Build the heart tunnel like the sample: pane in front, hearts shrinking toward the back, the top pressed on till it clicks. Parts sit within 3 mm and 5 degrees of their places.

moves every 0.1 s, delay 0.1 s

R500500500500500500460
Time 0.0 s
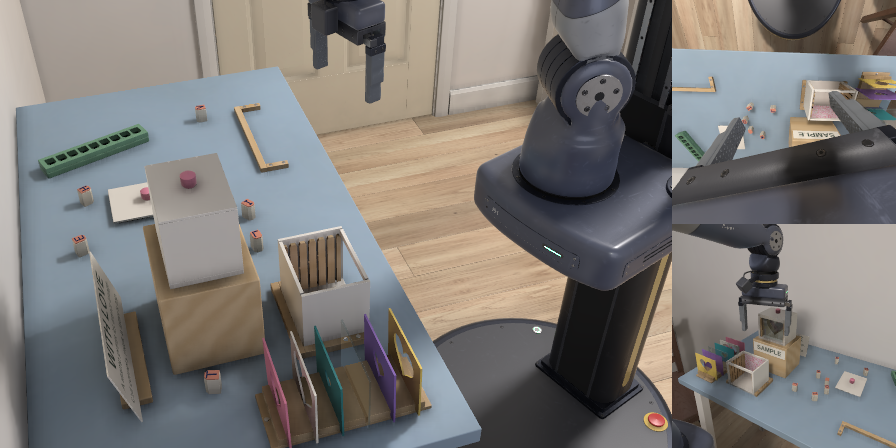C538 R502639508501600500559500419110e580550516

R500503492500498500460
R501509479500496500460
R502515464500489500500
R502518454500480500500
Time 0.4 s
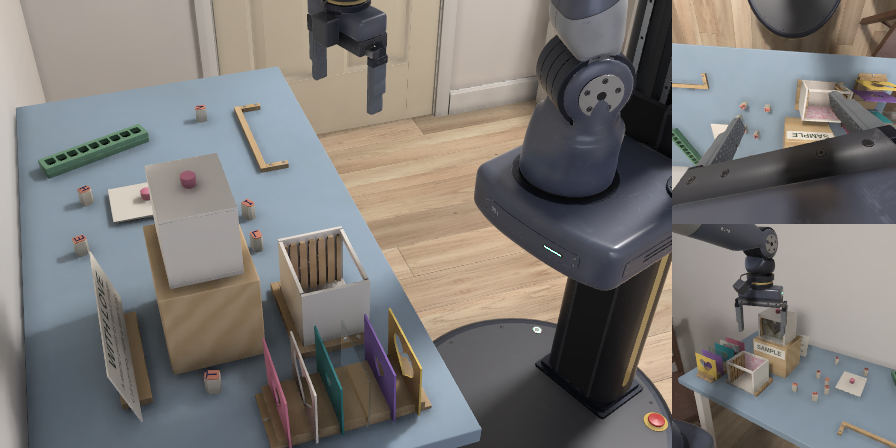C538 R503641502501600500563500422110e579550516

R502520450499474500460
R502521448499471500460
R502521448499471500460
R502521448499471500460
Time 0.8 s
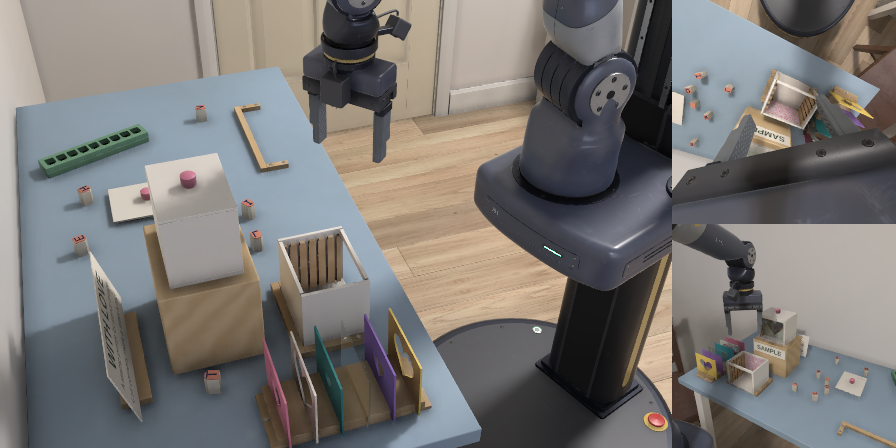C538 R503650480501600501588500453075e572551511

R502521448499470500460
R502520449499471500460
R502521448499471500500
R502521450499471501500
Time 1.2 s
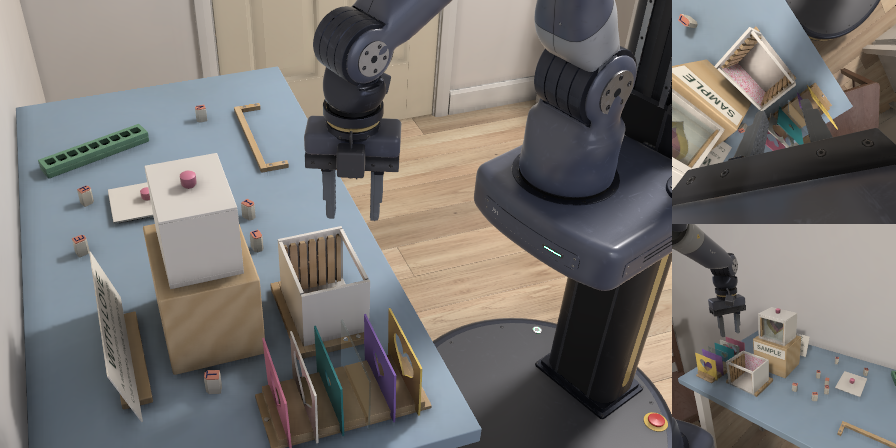C538 R504660457501600501600499496039e562555500

R502523451499475501500
R502526451499482500500
R502525460499490500500
R501522470
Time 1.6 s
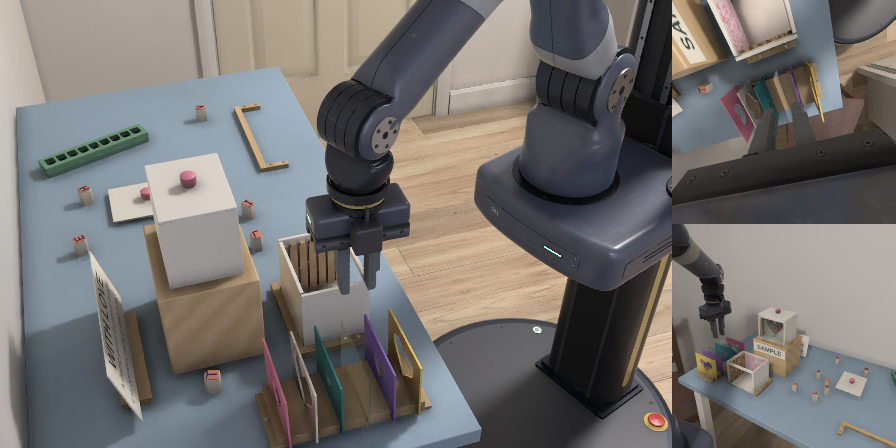C538 R504670436500600501596500528022e554562485

R501514483
hold
hold
R500499502500500500500
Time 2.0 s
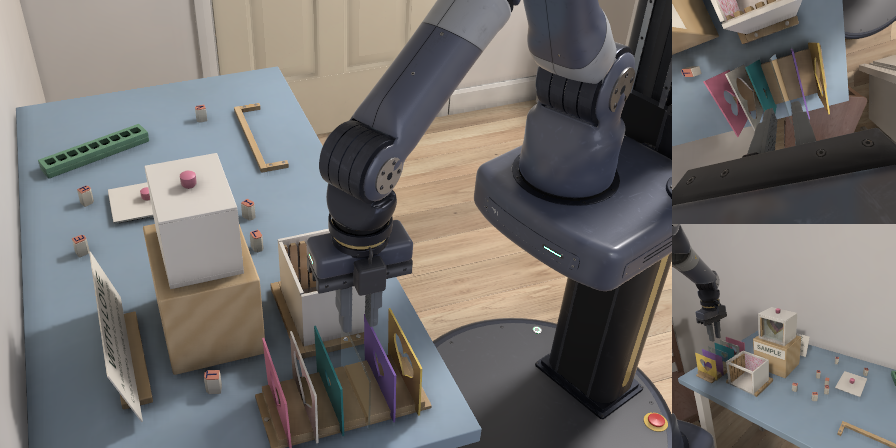C538 R505676429500600500595500530022e551567478

hold
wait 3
R500499502
hold
hold
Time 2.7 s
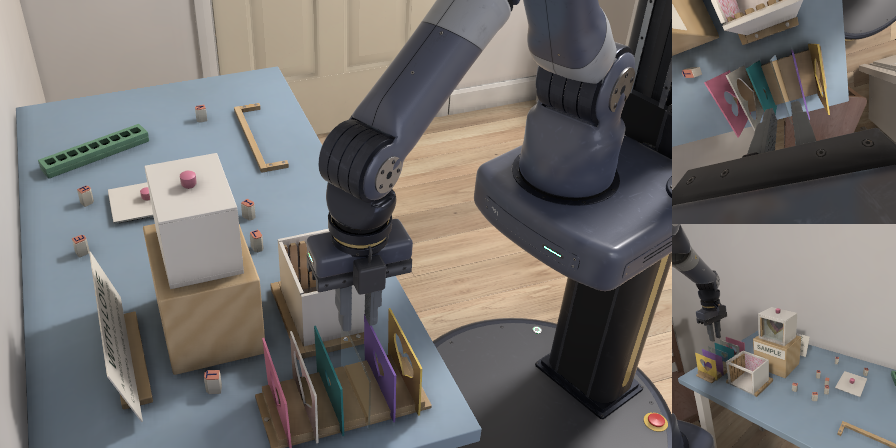C538 R504675429500600500595500530022e551567478

R501501501500500500496
R500510501
R499520502
R499526502
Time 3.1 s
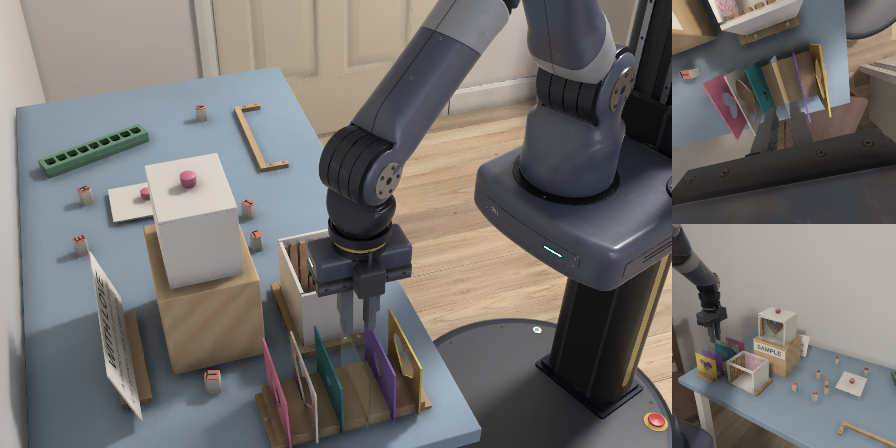C538 R504679430500600500595500530018e550567478

R499525501
R500521501
R500515501
R500508501
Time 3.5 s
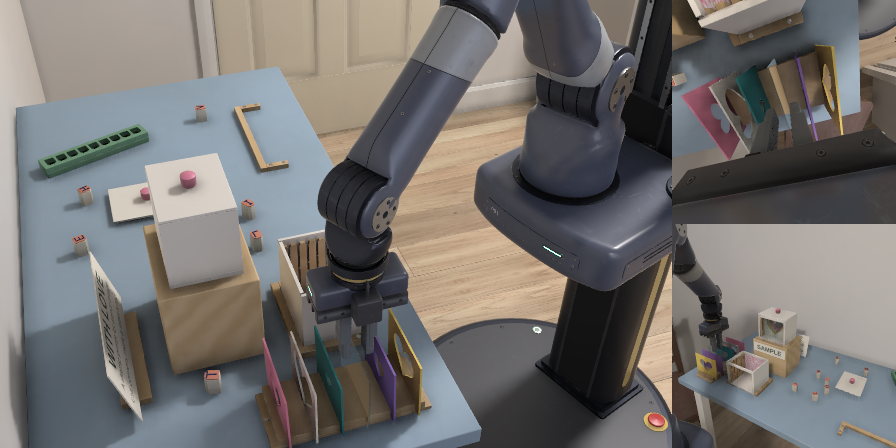C538 R504689430500600500595500530018e546572474

hold
hold
R501499501500500500482
hold
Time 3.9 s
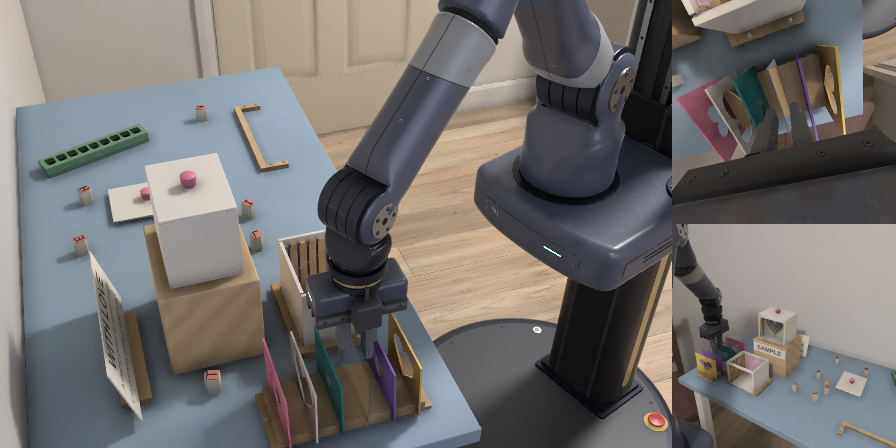C538 R504690430500600500595500530018e545573473

hold
hold
R500497501
R500486501
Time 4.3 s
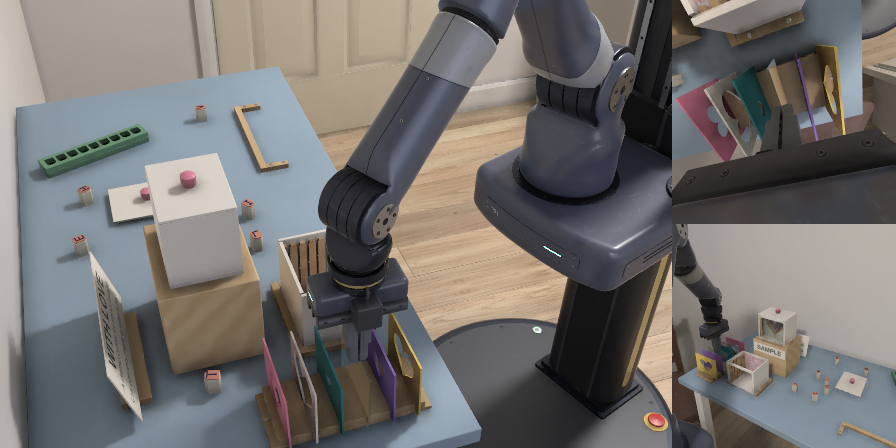C538 R504690430500600500595500530001e546573473

R500473501
R500459502
R500451504
R500451512
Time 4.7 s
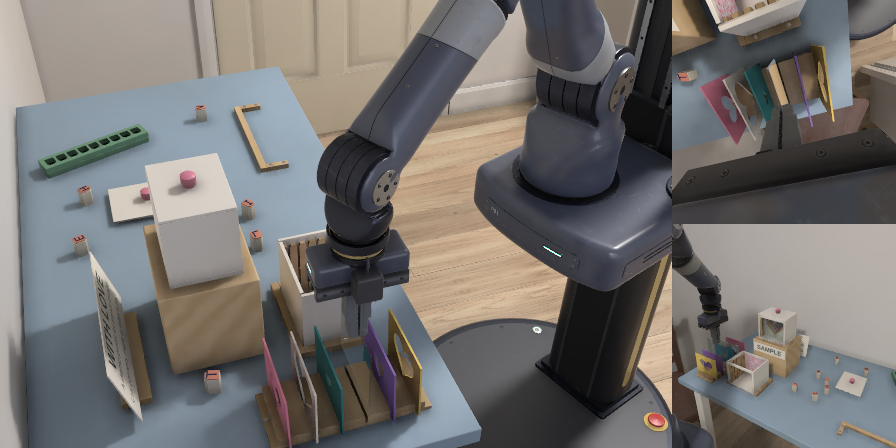C538 R504677430500600500595500530001e549568477

R499459522
R498472535
R497486546
R496495552
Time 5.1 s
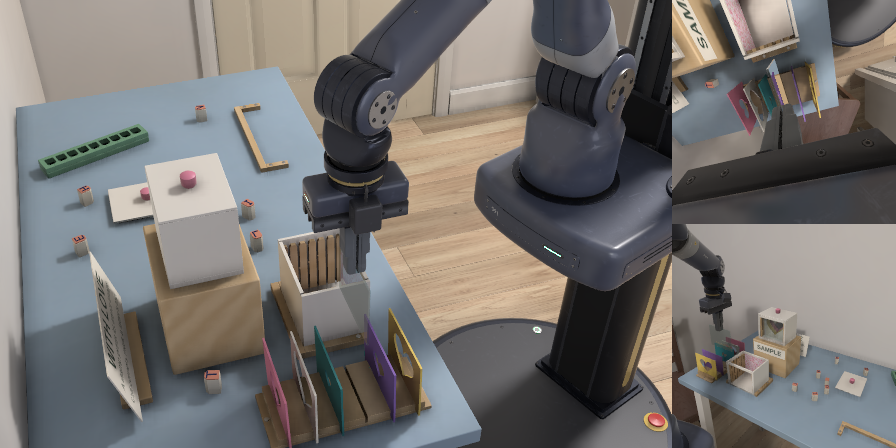C538 R503662442500600500595500530001e556560488

R497499553
R497500553
R497500549
R498504535
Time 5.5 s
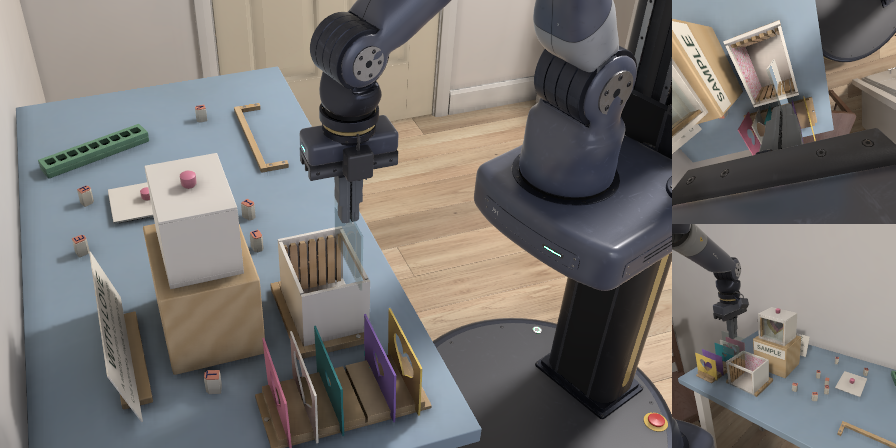C538 R502661464500600500595500530001e561555500

R499508522
R499506510
hold
hold
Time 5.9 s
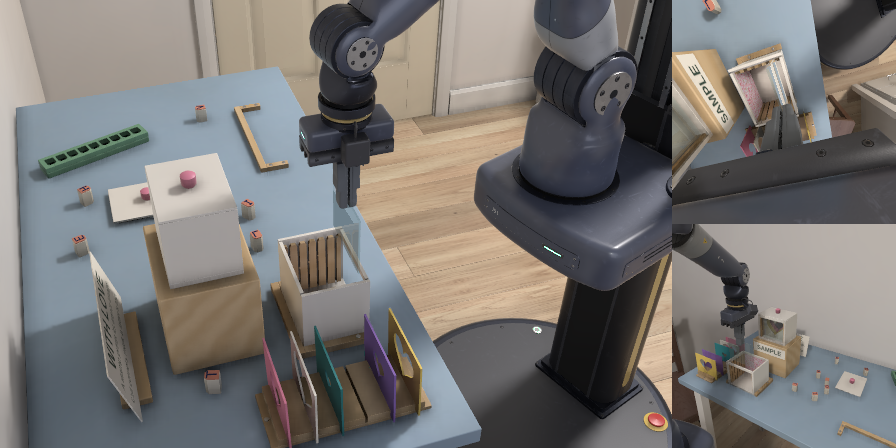C538 R502664473500600500595500530001e562555504

hold
hold
hold
R500500500
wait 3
R501506500
R502513501
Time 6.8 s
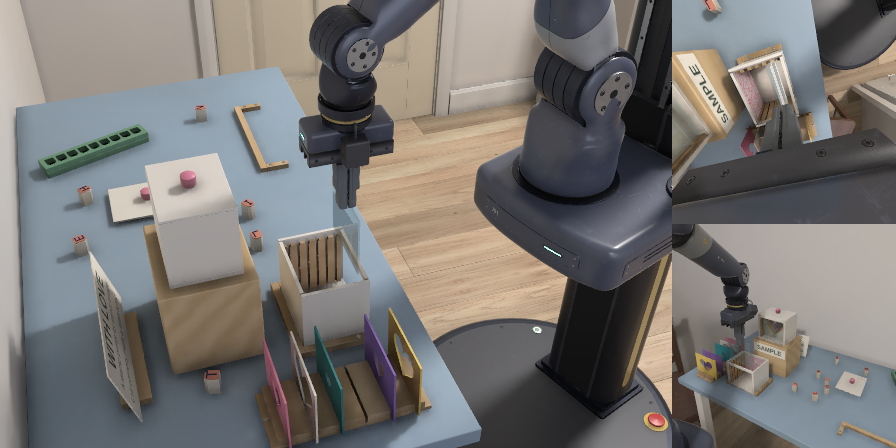C538 R502664472500600500595500530001e561555503

R501517501
R501521501
R501529501
R500535500
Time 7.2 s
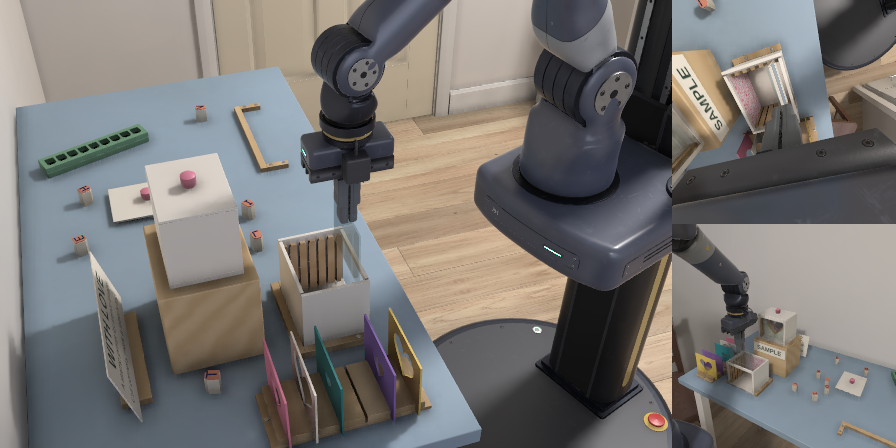C538 R502671472500600500595500530001e558556501

R500531500
R500522501
R501511501
hold
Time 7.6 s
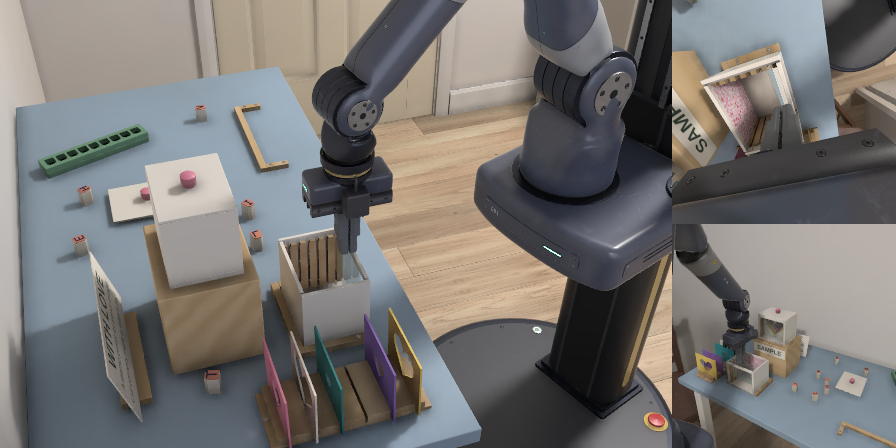C538 R502684472500600500595500530001e549561497

hold
hold
R500500501500500500513
hold
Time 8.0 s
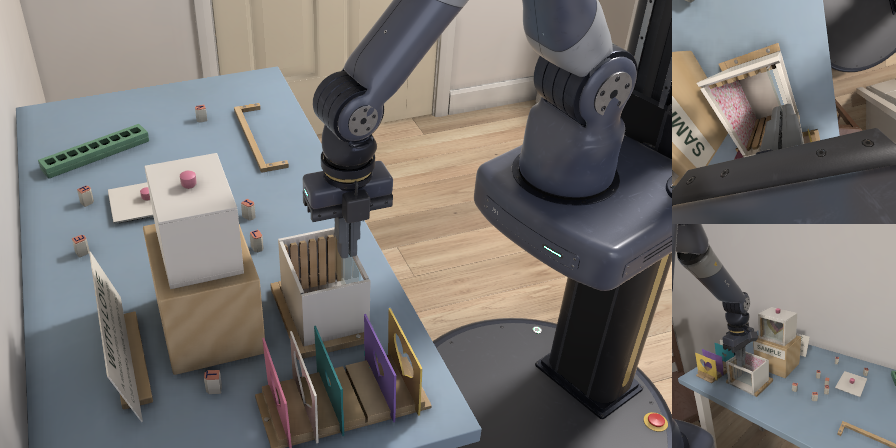C538 R502685472500600500595500530001e549561497

hold
hold
R499496496
R497489488
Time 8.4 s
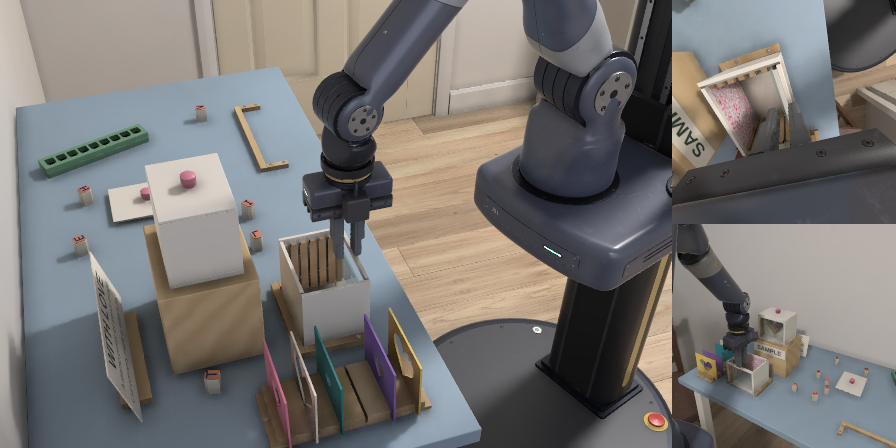C538 R502685472500600500595500530014e549561497

R494488476500500500504
R490493463
R487498455
R486499453
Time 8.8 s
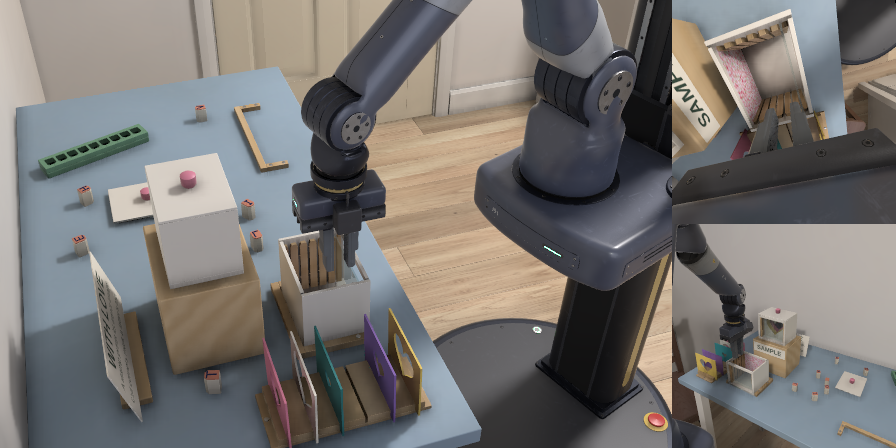C538 R498681459500600501595500530018e549562493

R487500453
R487500452
R487501454
R487502455
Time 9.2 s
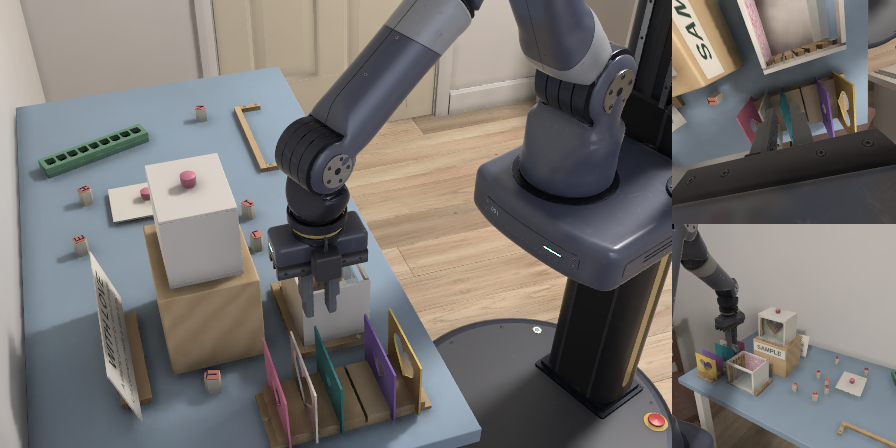C538 R492681438500600501595499530018e543569481

R490507464
R494514480
R497518492
R499518498
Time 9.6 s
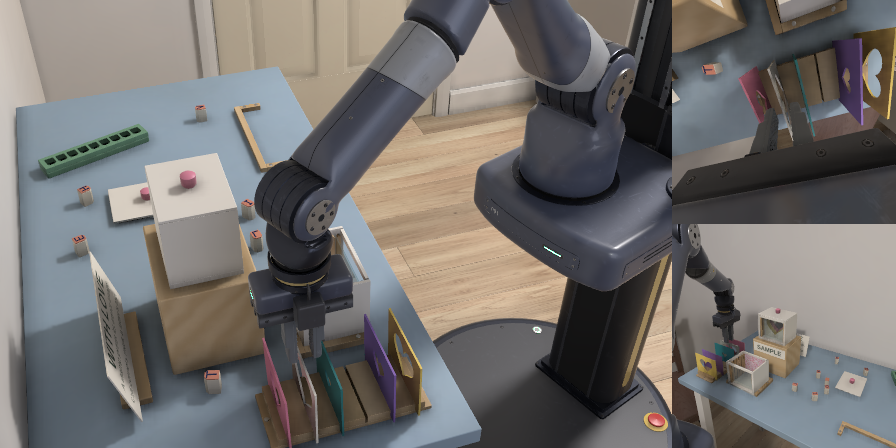C538 R488686425500600501595499530018e539578472

R500512500
hold
hold
hold
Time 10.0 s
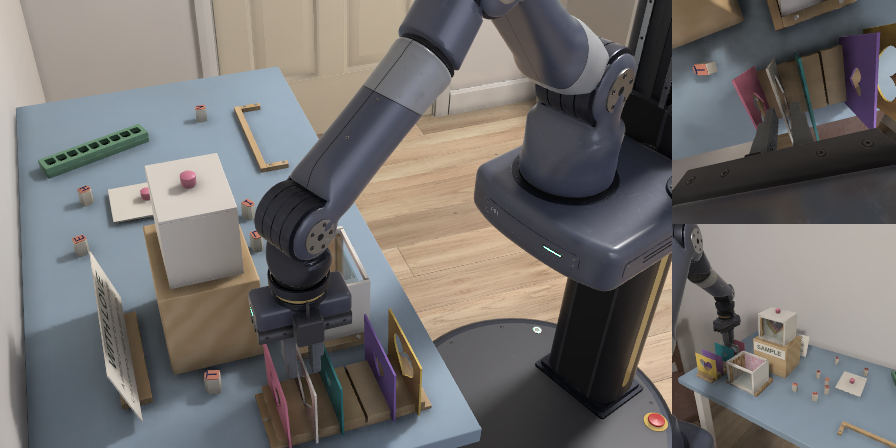C538 R488691425500600501595500530018e537581470

hold
hold
R501499502
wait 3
R501499501499500500482
hold
